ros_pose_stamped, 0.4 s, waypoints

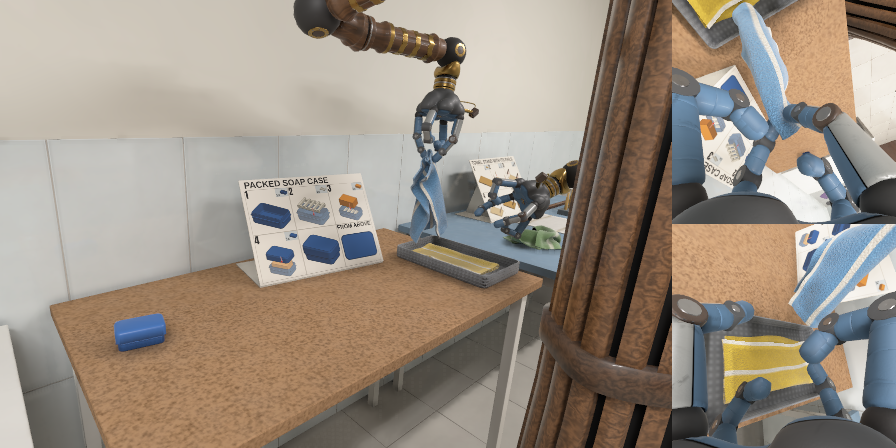R 518 124 998, -18 86 -47, 98 21 1, 99, tips 0 -59 178, 34 0 132, 0 59 179, -34 0 132. L 482 315 1174, -22 12 -97, -41 -91 -2, 4, tips 0 12 180, 34 0 132, 2 -12 179, -34 0 132. Base. Camera -696 476 1292, 96 8 -27, 9 -99 4
right_pose: {position: {x: 0.5177, y: 0.1241, z: 0.9977}, orientation: {x: -0.536, y: -0.669, z: -0.326, w: 0.398}}
right_gripper: {position: 0.0988}
right_thumb: {thumb_x: 0.0000, thumb_y: -0.0591, thumb_z: 0.1785}
right_index: {index_x: 0.0340, index_y: 0.0001, index_z: 0.1324}
right_middle: {middle_x: 0.0001, middle_y: 0.0593, middle_z: 0.1788}
right_ring: {ring_x: -0.0343, ring_y: -0.0001, ring_z: 0.1324}
left_pose: {position: {x: 0.4821, y: 0.3147, z: 1.1741}, orientation: {x: -0.971, y: 0.205, z: 0.121, w: 0.034}}
left_gripper: {position: 0.0044}
left_thumb: {thumb_x: 0.0000, thumb_y: 0.0116, thumb_z: 0.1795}
left_index: {index_x: 0.0343, index_y: -0.0001, index_z: 0.1320}
left_middle: {middle_x: 0.0024, middle_y: -0.0125, middle_z: 0.1795}
left_ring: {ring_x: -0.0342, ring_y: 0.0002, ring_z: 0.1321}
base: {forward: 0.0000, left: 0.0000, turn_left: 0.000}

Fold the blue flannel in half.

right_pose: {position: {x: 0.5176, y: 0.1242, z: 0.9976}, orientation: {x: -0.536, y: -0.669, z: -0.326, w: 0.398}}
right_thumb: {thumb_x: 0.0000, thumb_y: -0.0593, thumb_z: 0.1785}
right_index: {index_x: 0.0338, index_y: 0.0001, index_z: 0.1324}
right_middle: {middle_x: 0.0001, middle_y: 0.0589, middle_z: 0.1786}
right_ring: {ring_x: -0.0347, ring_y: -0.0001, ring_z: 0.1325}
left_pose: {position: {x: 0.4833, y: 0.3151, z: 1.1753}, orientation: {x: -0.991, y: 0.060, z: 0.122, w: 0.017}}
left_gripper: {position: 0.0002}
left_thumb: {thumb_x: 0.0000, thumb_y: 0.0069, thumb_z: 0.1767}
left_index: {index_x: 0.0344, index_y: -0.0001, index_z: 0.1323}
left_middle: {middle_x: 0.0005, middle_y: -0.0057, middle_z: 0.1759}
left_ring: {ring_x: -0.0343, ring_y: 0.0003, ring_z: 0.1324}
